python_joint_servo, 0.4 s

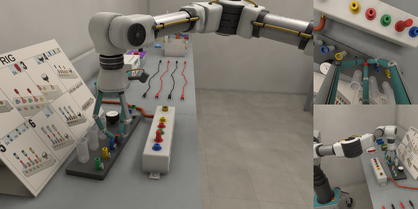R joints 114 31 -101 89 100 -86 -28, 705 -141 34, 0 0 -100, 11 99 0, 9, tips 0 -11 199, 9 5 199, -9 5 199. Torso joints 196. Camera 486 400 393, 17 -89 -41, -98 -19 1
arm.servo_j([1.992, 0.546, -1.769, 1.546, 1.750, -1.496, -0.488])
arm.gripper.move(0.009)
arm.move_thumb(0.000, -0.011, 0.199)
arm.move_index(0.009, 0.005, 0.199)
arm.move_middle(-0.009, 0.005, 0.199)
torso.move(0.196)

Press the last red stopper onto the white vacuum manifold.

arm.servo_j([2.071, 0.605, -1.734, 1.635, 1.805, -1.567, -0.418])
arm.gripper.move(0.000)
arm.move_thumb(0.000, 0.003, 0.194)
arm.move_index(-0.009, -0.006, 0.191)
arm.move_middle(0.009, -0.005, 0.191)
